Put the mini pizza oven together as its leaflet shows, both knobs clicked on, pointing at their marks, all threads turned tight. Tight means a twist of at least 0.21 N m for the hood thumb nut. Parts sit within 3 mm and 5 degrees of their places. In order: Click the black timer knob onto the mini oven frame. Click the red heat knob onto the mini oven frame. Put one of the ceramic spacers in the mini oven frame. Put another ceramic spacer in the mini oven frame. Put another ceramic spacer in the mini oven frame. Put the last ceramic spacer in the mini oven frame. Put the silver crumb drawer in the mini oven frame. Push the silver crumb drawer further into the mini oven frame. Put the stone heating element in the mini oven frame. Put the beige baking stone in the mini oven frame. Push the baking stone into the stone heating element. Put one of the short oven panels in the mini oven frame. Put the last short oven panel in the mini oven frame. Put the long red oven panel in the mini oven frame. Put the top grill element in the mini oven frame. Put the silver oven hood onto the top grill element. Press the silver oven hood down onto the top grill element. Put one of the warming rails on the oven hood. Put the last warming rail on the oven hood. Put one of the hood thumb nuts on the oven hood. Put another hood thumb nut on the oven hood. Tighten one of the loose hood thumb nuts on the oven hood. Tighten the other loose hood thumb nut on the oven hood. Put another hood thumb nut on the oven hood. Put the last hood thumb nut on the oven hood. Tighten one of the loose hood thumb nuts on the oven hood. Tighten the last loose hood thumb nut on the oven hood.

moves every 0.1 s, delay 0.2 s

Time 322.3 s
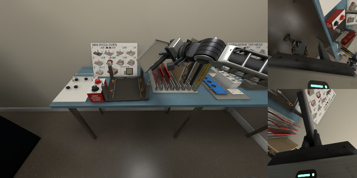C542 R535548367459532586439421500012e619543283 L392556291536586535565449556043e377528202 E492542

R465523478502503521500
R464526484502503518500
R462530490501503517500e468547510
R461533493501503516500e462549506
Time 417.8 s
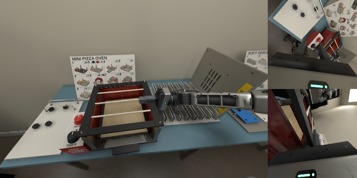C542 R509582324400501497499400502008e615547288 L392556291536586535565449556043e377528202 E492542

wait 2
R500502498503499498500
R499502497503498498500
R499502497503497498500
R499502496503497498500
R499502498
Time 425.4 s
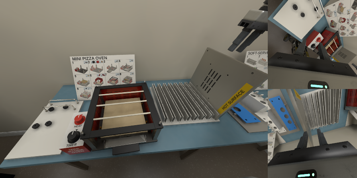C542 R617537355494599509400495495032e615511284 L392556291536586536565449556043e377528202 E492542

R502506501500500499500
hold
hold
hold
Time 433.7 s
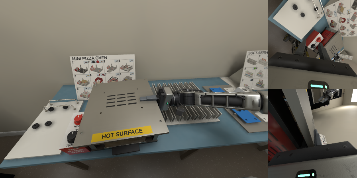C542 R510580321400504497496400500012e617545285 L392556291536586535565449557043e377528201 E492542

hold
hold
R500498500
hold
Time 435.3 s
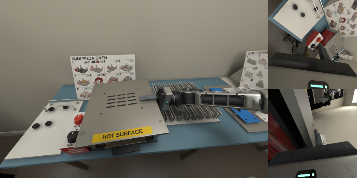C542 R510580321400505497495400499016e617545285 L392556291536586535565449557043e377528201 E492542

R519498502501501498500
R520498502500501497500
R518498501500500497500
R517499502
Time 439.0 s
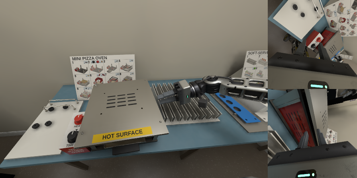C542 R531582323409542498458410495030e625534273 L392556291536586535565449556043e377528202 E492542

R492499500
R494499499
R494499499
R493499499
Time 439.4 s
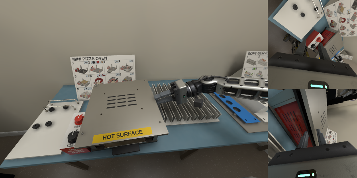C542 R528582323409542498458410495030e624534275 L392557291536586535565449556043e377528201 E492542

R493499499
R495498499500499500494
R497496500
R499494500
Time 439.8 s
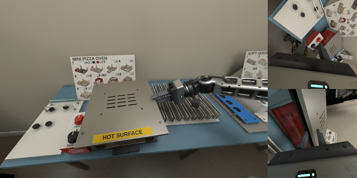C542 R525581323409542498458410495024e623533277 L392557291536586535565449556043e377528201 E492542

R500495497
R500496495
R500497495500500501500
hold
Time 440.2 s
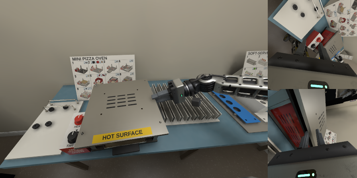C542 R525580322410543498457410495025e624533276 L392557291536586535565449557043e377528201 E492542

R500498500
R500498502499500501503
R500501502
R501504501500500500508
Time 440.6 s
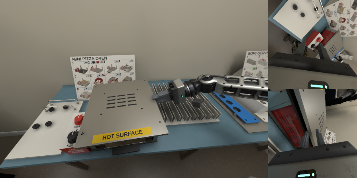C542 R525580322409542498458409495029e624533276 L392557291536586535565449556043e377528201 E492542

R502506501
R504507500
R509505500
R515504501
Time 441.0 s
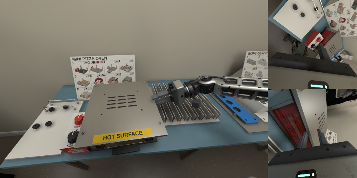C542 R526583323409542498458409495034e624534276 L392557291536586535565449556043e377528201 E492542

R516502501
R513501500
R508500500
hold
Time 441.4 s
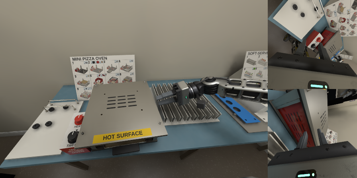C542 R532583323409542498458409495034e625534272 L392557291536586535565449556043e377528201 E492542

hold
hold
R502495500 L500504505499498500487
R507489500501499499500 L499509511497494501500
R515483498503497496500 L498519521493489502500
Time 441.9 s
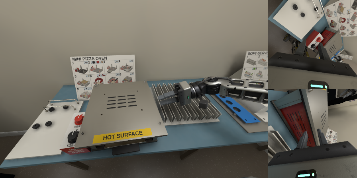C542 R533583323409542498458409495034e626534272 L391557291536586536565449557041e377528202 E492542

R522478496506493492509 L497526530491484503500
R530479494510487485500 L496532535489481504500
R537484493513482479500 L496533537489480505500
R541486493515480476500 L497533537489480505500
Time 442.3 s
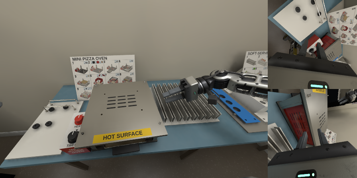C542 R540575322414550494451414486043e628532266 L391566301527591531554459573030e373530215 E492542

R542487493517479474500 L497533537488479504500
R542486493517479474500 L496534538488478504500
R543486494517479474500 L496535538488478505500
R544485494516478474500 L497534537488479505500
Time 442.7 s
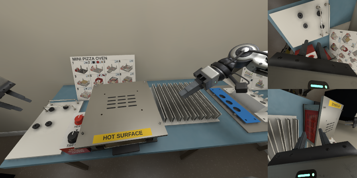C542 R558569318441580488434443451043e628530263 L389580317513597520531476592030e373537238 E492542

R543484495516478474500 L498532535489480504500
R541484496516480475500 L498531530491483504500
R537485496514482478500 L498528523493487504500
R528489497510486483500 L498520513496493502500
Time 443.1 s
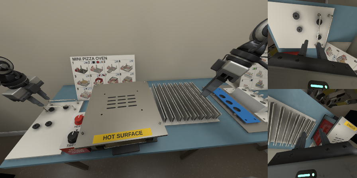C542 R578561316481598500441489420043e629530260 L389597334502600504500496600030e380545260 E492542

R518493499506490489500 L499512506499497501500
R508496499503495494500
hold
hold
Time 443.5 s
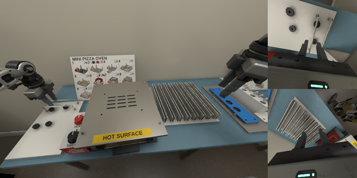C542 R587558315498600509453507412043e630530258 L388603338500600500493500600030e384547265 E492542

hold
hold
L499504500
L499509500
L500517499
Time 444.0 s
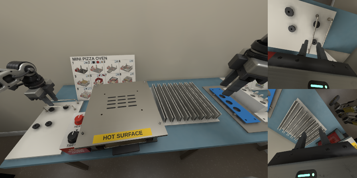C542 R587558315499600509454508412043e630530258 L388603338500600500493500600030e384547265 E492542

L500521500
L500520500
L500516500
L500510500
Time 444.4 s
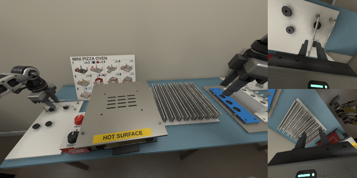C542 R587558315499600509454507412043e630530258 L388610338500600500493500600030e384550265 E492542

L500506500
hold
hold
L500499500500500500470
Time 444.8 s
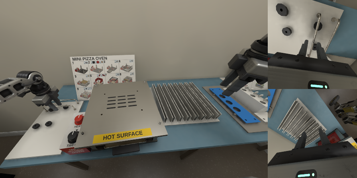C542 R587558315499600509454507412043e630530258 L388614338500600500493500600030e385551266 E492542

hold
hold
L499500500
hold
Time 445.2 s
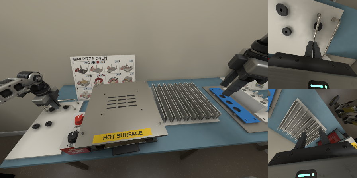C542 R587558315499600509454507412043e630530258 L388614338500600500493500600005e385551266 E492542

L500500500
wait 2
L500495500
L500489500
L502477500
L504466500
L508456500
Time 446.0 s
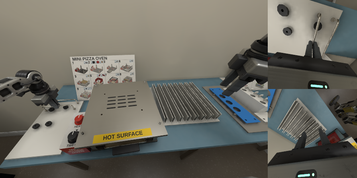C542 R587558315499600509454507412043e630530258 L388611338500600500493500600005e384549265 E492542

L511450500499499499500
L513448501
L514448501500499500500
L516449500
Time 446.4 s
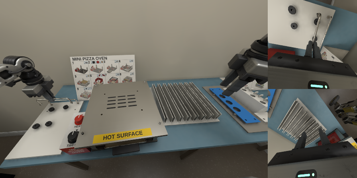C542 R587558315499600509454507412043e630530258 L391591338500600500492500600005e383542266 E492542

L519453500
L529466501e505480510
Re500500500 L540479501500499500500e506479510
L549490501e509487513
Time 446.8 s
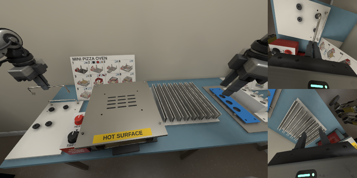C542 R587558315499600509454507412043e630530258 L399570338500600501491499600005e385535270 E492542

L554497500e512491516
L556500500e513491516
L557500501500499499500e518494521
L557500501e522497524
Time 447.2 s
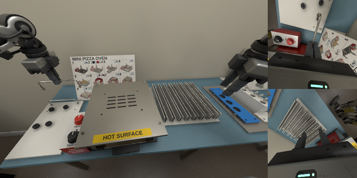C542 R587557315499600509454507412043e630530258 L421566338499600500491500600005e390529276 E492542

L556500501
L556499501
L556500500500499499500
L555500500
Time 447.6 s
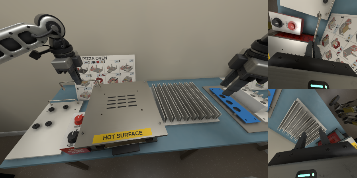C542 R587558315499600509454507412043e630530258 L445567338500600500490500599005e400529286 E492542

L554500501
L554500501
L553500501
L544504500501499500500
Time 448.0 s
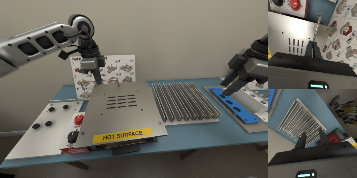C542 R587558315499600509454507412043e630530258 L469567338500600500489500599005e415528295 E492542

L533507500
L518509500
L507508500
hold
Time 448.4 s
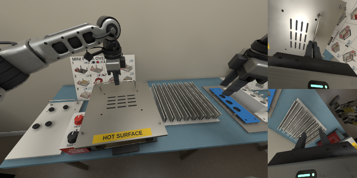C542 R587558315499600509454507412043e630530258 L487569337500600500488500599005e426528300 E492542

hold
hold
L499501500
L499502500
L500503500
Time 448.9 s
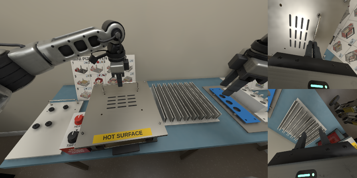C542 R587558315499600509454507412043e630530258 L487570337500600501488499599005e426529300 E492542

L501504500
L501505499
L500505499
L499504500
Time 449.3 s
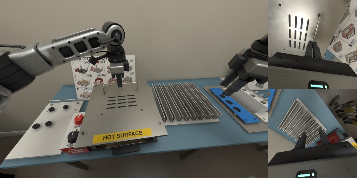C542 R587558315499600509454507412043e630530258 L487572337500600501488499599005e426530300 E492542

L500504500
L500504500
L500504500
L500503500500500500520
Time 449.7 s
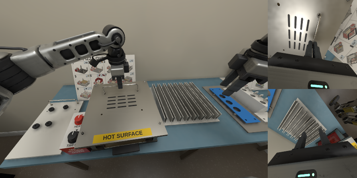C542 R587558315499600509454507412043e630530258 L487574337500600501488500599005e426531300 E492542

hold
hold
hold
hold
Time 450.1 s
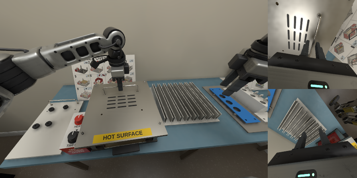C542 R587558315499600509454507412043e630530258 L487575337500600501488499599025e426531300 E492542

hold
L500494500
L498487500500500500505
L492480501
L483477502
L469482503499501500500e478481490
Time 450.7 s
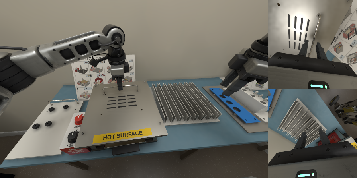C542 R587558315499600509454507412043e630530258 L486571337500600501488499599030e425529299 E492542

L455491504e469484486
L447497504e463496482
L445499504500501500500
L444500505
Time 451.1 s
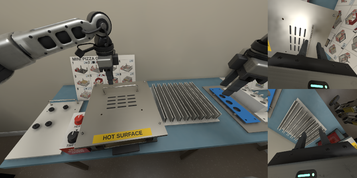C542 R587558315499600509454507412043e630530258 L468565339500600500489500599030e413524294 E492542

L444500505
L444502504
L445505504500501501500
L448513505
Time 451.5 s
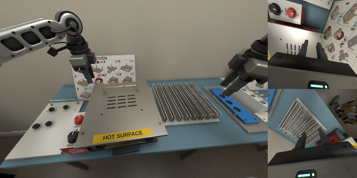C542 R587558315499600509454507412043e630530258 L447565341501600500490500599030e400525286 E492542

L451521505
L454529504500501500500
L455533503
L455534503
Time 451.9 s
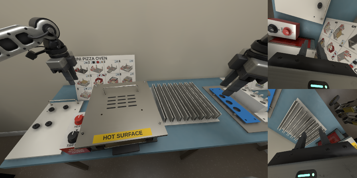C542 R587558315499600509454507412043e630530258 L425572343500600500491500600030e392530279 E492542

L456534504
L456534504500501501500
L457534503
L462533503
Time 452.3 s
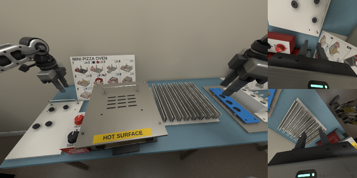C542 R587558315499600509454507412043e630530258 L406587345501600500492500600030e388535275 E492542

L470530502500500500500
L482522502
L492514501
L498506501
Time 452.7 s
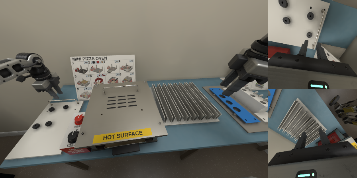C542 R587558315499600509454507412043e630530258 L391600346500600499492501600030e389540274 E492542

L500502500
hold
hold
L498503503
